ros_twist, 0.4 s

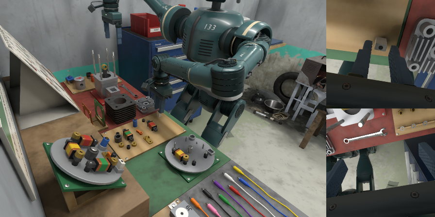R 356 -322 259, 0 0 -100, 0 -100 0, 110. L 334 32 41, 0 0 -100, -7 -100 0, 27. Base. Camera 805 614 525, -54 -64 -54, -78 62 5

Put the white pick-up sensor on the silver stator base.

right_twist: {linear: {x: 0.000, y: 0.000, z: 0.000}, angular: {x: 0.00, y: 0.00, z: 0.00}}
right_gripper: {position: 0.110}
left_twist: {linear: {x: 0.000, y: 0.000, z: -0.027}, angular: {x: 0.00, y: 0.00, z: 0.00}}
left_gripper: {position: 0.027}
cmd_vel: {linear: {x: 0.000, y: 0.000}, angular: {z: 0.000}}
